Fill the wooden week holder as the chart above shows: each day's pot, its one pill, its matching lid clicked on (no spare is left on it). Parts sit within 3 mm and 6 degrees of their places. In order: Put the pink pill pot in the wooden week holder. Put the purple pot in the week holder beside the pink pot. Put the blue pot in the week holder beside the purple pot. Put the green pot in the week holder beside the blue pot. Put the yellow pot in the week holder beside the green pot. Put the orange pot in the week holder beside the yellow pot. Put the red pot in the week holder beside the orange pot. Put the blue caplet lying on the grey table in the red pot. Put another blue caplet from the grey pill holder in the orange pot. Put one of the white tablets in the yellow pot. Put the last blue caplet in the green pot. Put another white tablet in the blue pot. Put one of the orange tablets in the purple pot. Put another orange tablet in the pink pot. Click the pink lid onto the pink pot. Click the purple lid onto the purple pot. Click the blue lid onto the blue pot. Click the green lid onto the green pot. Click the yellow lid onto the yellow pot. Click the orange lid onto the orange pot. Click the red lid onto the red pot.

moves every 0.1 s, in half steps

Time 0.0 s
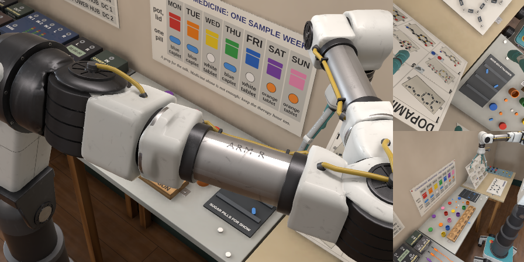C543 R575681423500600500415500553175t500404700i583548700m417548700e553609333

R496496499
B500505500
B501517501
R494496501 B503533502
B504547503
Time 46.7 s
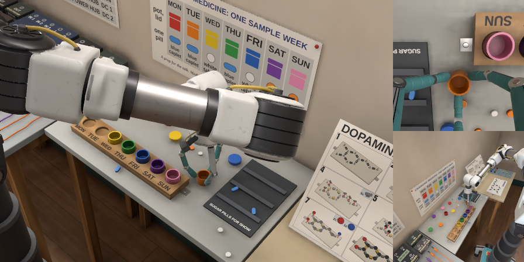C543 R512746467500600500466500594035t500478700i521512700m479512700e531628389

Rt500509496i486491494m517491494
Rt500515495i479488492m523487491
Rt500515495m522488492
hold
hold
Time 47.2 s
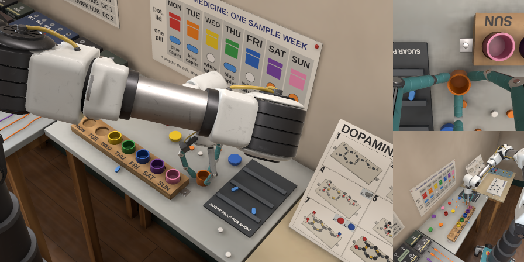C543 R512746467500600500466500594032t500479698i520511699m480511699e531629389

R498474500t500513496i479490493
R493450503
R475422513
R448412526
R418430543
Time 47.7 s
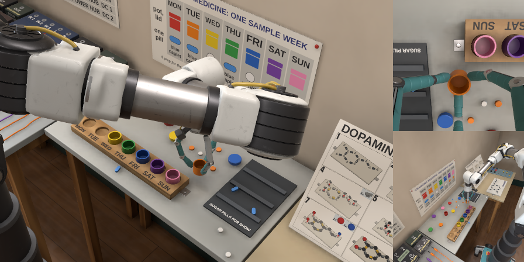C543 R508736469500600501467499594032t500479698i520512699m480511699e532626388

R396454559
R380478568e496520591
R374490571e489526606
R371494572e482530613
R369496572e475534613
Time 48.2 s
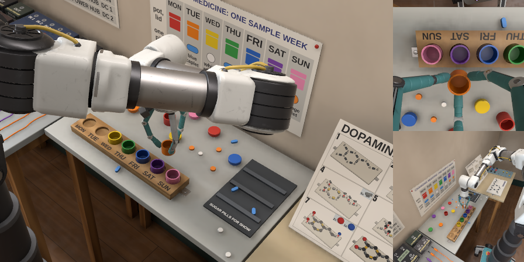C543 R486732482500600500466500594032t500479698i520512699m480511699e530629406

R371498572i479490492m522490492e469534614
R371498572e460534616
R371498572e454532615
R369498572e447532614
R370498570e439530612
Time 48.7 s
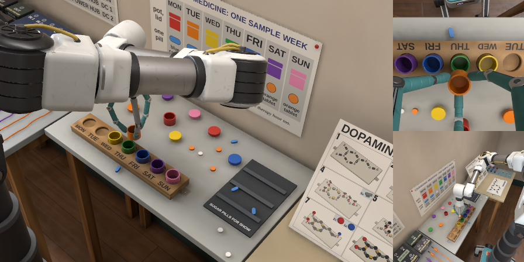C543 R461732497500600500466500594032t500479698i520512699m481512699e522636430

R372500570
R376512567
R385526563502500500500
R415540546
R447548528
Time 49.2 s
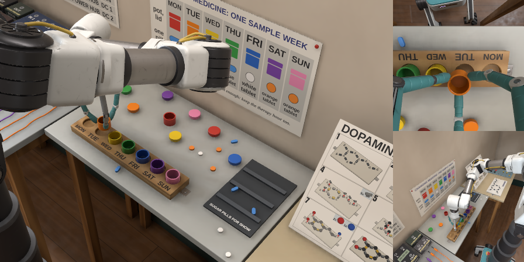C543 R440736509500600500467500594032t500479698i520512699m481512699e508643449

R475548511i478491492
R489542502
R496528499
R498514500
hold
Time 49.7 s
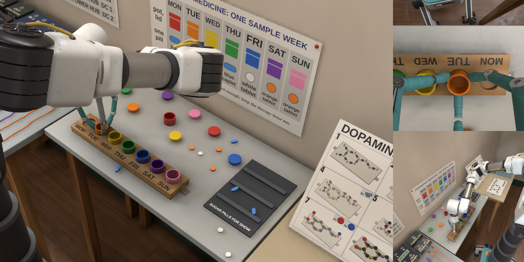C543 R438743510500600500466500594032t500478698i519512698m481511699e505648451

hold
Ri480489493m522491493
hold
Rt500510497i485492495m517493495
Rt500504499i495498498m506497498
Rt500499500i500501500m499500500
Rt500499500i501501500
Rt500498500i501501500m498501500
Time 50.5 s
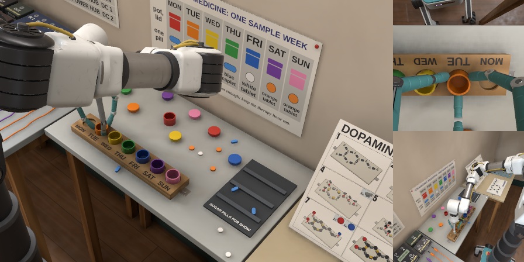C543 R438743510500600501467499594037t500476699i521513699m479512699e505648450

Rt500498500i502501500m498501500
Rt500494500i504503500m494504500
Rt500491500i507504500m493505500
Rt500493500m494504500
Rt500496501i504501501
hold
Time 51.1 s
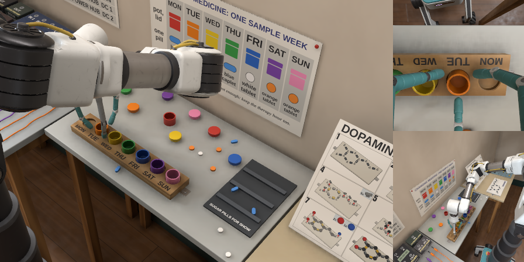C543 R438743510500600501466499594055t500466699i529517700m471517699e505648451

R498496500
hold
R498494500
R498490500i501500500
R498472500e507480505
R504454503
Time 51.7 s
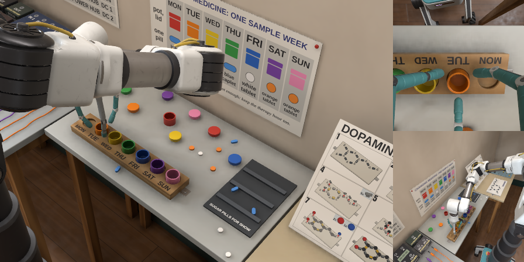C543 R438741510500600501467499594056t500466700i530517700m471517699e505647451

R532440513
R565438523
R596454531
R615472539
R624486543
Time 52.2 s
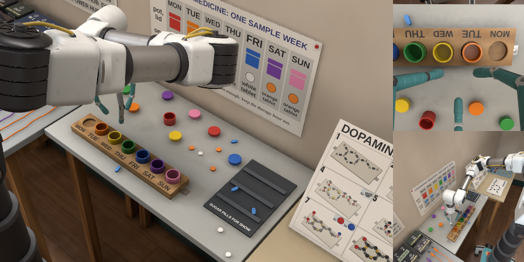C543 R453732515500600501467499594056t500466700i530517700m471517699e511639448

R628494544
R630496544
R630500544e520476484
R626512542
R615528539500500498500
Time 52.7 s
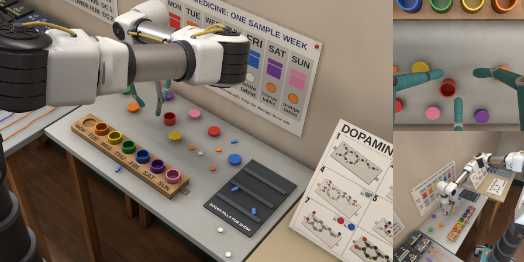C543 R479733524499600500466500594056t500466700i530517700m471517699e516635443

R582546527
R548554516
R517544505
hold
hold
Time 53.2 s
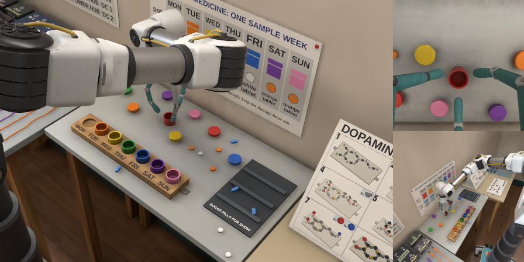C543 R487741527500600500466500594056t500466700i530517700m471517699e515638444

hold
hold
hold
R498518498t500506500i495497500m504498500
R498534498t500511500i490494500m509495500
R498536498t500512500i489494500m510494500
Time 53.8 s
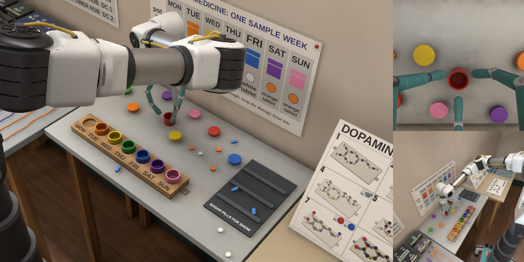C543 R487743526500600500466500594046t500472700i525514700m474515699e514639444

Rt500501500i495498500m505497500
Rt500505499i494497498m506497499
Rt500511496i487492495m513493495
Rt500518494i480488492m520489492
Rt500516495i480488493m520488493
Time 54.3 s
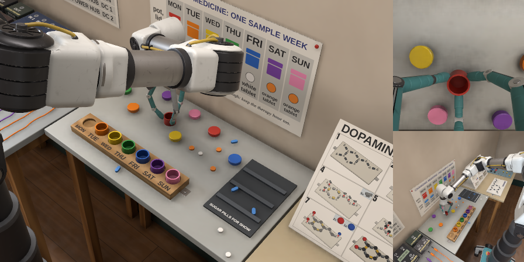C543 R487746526500600500467500594032t500478698i519511699m480512699e513641444

hold
Rt500514496i480489493
hold
hold
R498476500
R494452499e512474500
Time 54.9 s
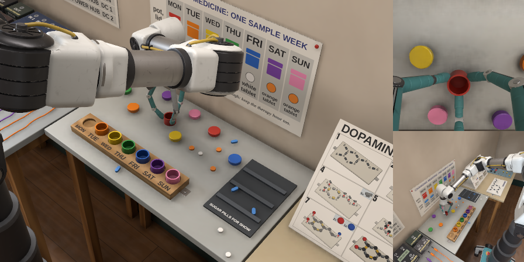C543 R487746526500600500467500594032t500478698i519512699m480512699e513641444

R474424497
R447414491
R413428489
R385452485
R367476482
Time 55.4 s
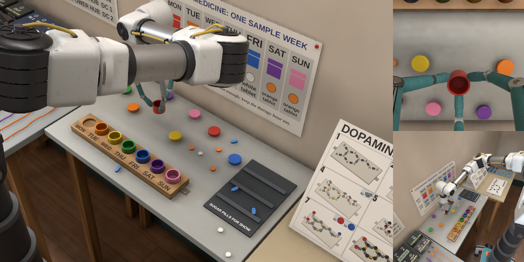C543 R477733525500600501467499594032t500478698i519512699m480512699e515635445

R359488480e468512538
R357494480e463514544
R357498480
R357500480
R359502482i480490493m519487493
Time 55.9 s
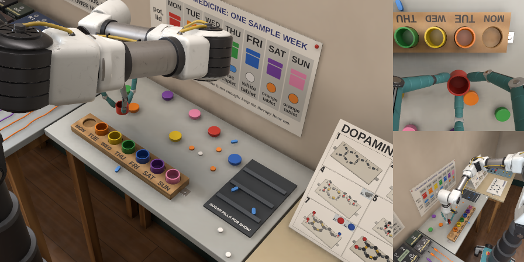C543 R450732521501600500467500594032t500478698i519512699m480512699e507639453

R365512483
R375528483
R409542486
R443548491
R475548495e479524504
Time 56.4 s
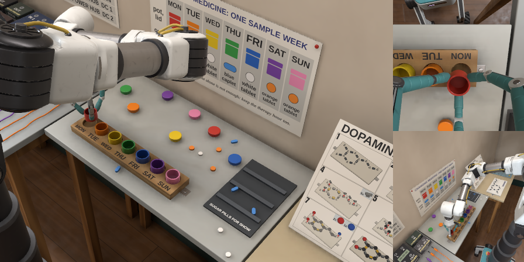C543 R429738519501600500467500594032t500478698i518512699m480512699e497646461

R490542498
R496528499
hold
hold
hold
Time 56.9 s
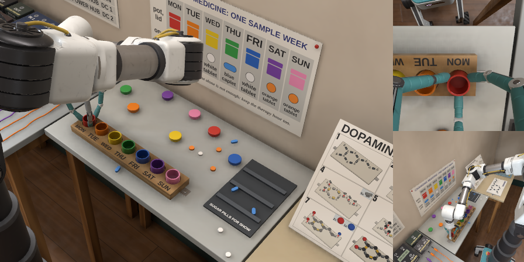C543 R428743519500600500467500594032t500478698i518512699m480512699e495648461

Rt500510497i485492495m516491495
Rt500504500i495497499m505497499
Rt500499500i501500500m499500500
Rt500499500i501501500m499501500
Rt500498500i501501500m499501500
Rt500498500i502501500m498501500
Rt500494500i506503500m495502500
Rt500492500i509504500m493504500
Rt500493500
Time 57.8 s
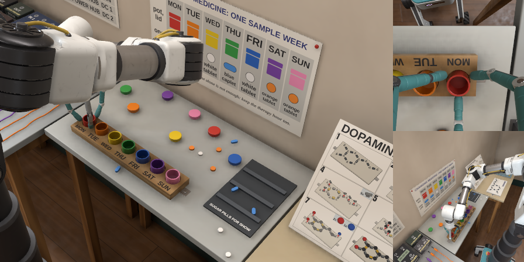C543 R428743519500600500467500594047t500470699i525516699m474515699e495648460

hold
Rt500498500
R498496500
hold
R498494500
R498492500
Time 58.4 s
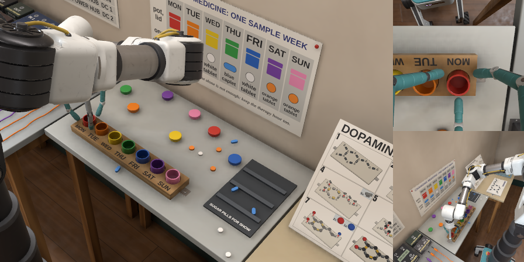C543 R428743519500600500467500594055t500466699i529517699m471517699e495648460

R498476500
R498460500
R498444500
R498442500
R496456499
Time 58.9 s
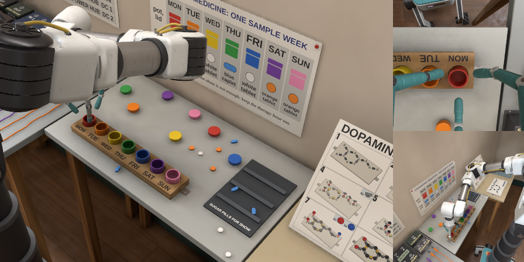C543 R428735519500600501466499594055t500466699i529517699m471517699e497645461

hold
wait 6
R498500498
hold
hold
Rt500496501i503501501m497502501
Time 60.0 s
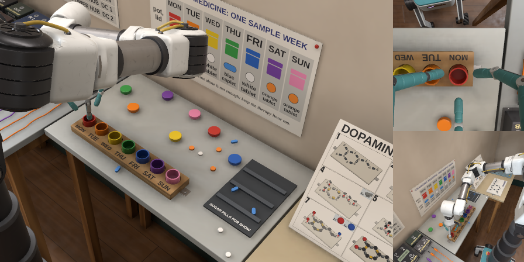C543 R428733519500600500467500594056t500466699i529517699m471517699e497644461

Rt500481504i516509504m484509504
Rt500463504i535520504m465520504
Rt500449500i545526500m455526500
Rt500462497i537521496m463521496
Rt500476497
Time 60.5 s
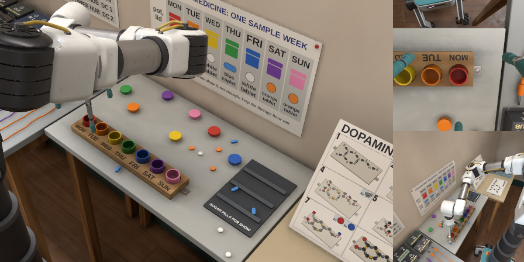C543 R428733519500600500467500594170t500409701i579546701m421546701e497644461

Rt500491498
hold
hold
R520496490
R547496479
R584496466e567482442
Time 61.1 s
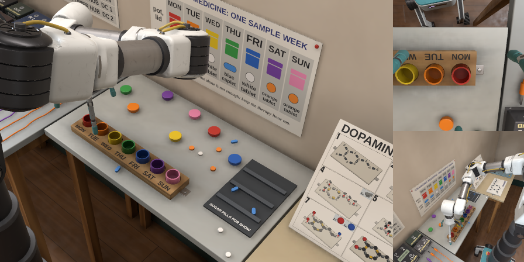C543 R430733518500600500466500594175t500403699i583548700m417548700e499643459

R611498455e583476423
R629498448502500500500e590472406
R636498444e588472395
R638496444502500500500e583468390
R638498444
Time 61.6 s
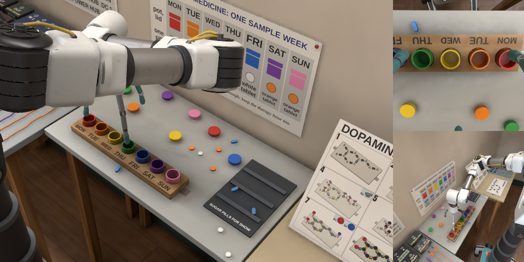C543 R454733508500600502466498594175t500403699i583548700m417548700e515639442

R638498444502500500500
R638498444
R638498444
R638496444
R638498444502500500500e538462393
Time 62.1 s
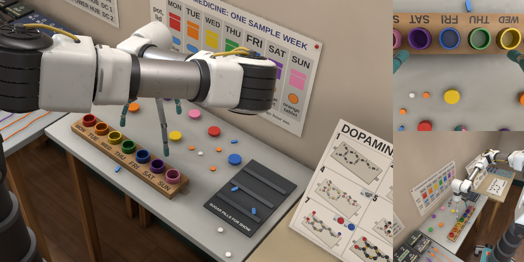C543 R482733497499600503466497594175t500403699i583548700m417548700e527633420

R640496444
R640498444502500500500
R638498442
R638500442502500500500
R633504445
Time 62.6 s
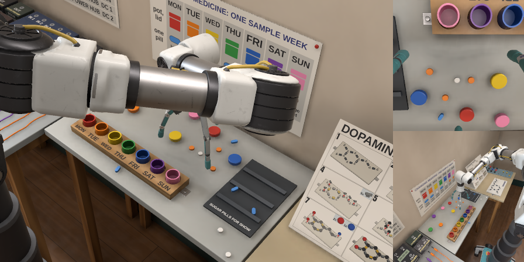C543 R509733487498600504466496594175t500403699i583548700m417548700e531627401

R609518455
R578530469
R542528482
R520516492
hold
